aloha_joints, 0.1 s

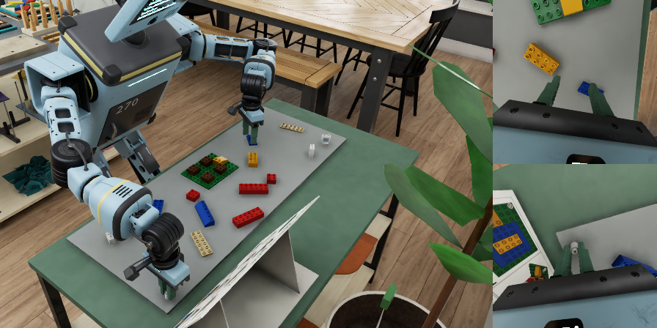R joints 115 37 -96 42 94 -82 -82, 656 -431 35, -2 0 -100, -100 6 2, 14. L joints 107 52 -81 121 83 -93 -50, 434 222 73, 0 0 -100, -88 48 0, 54. Torso joints 365. Base. Camera 1175 -880 938, -45 66 -60, 81 59 4
[1.864, 0.911, -1.412, 2.118, 1.441, -1.624, -0.879, 0.49, 2.008, 0.644, -1.674, 0.733, 1.641, -1.434, -1.426, 0.13, 0.365, 0.000, 0.000, 0.000]

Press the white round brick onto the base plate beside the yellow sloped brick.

[1.856, 1.024, -1.401, 2.087, 1.450, -1.603, -1.192, 0.49, 2.050, 0.688, -1.687, 0.896, 1.638, -1.455, -1.307, 0.00, 0.365, 0.000, 0.000, 0.000]
